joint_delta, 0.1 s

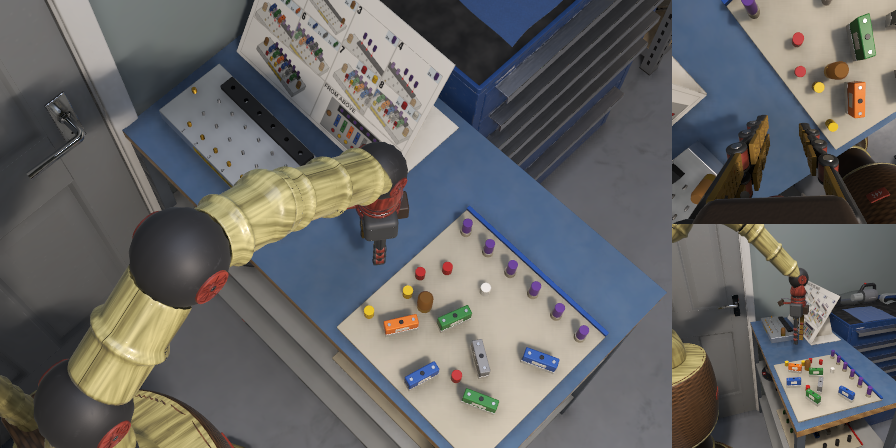R joints -9 13 30 91 1 45 38, 588 89 113, 0 1 -100, -50 -87 -1, 39. Torso joints 249. Camera 185 -400 1658, 22 33 -92, 80 -60 -3

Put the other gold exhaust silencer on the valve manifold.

R514504501498493498396500
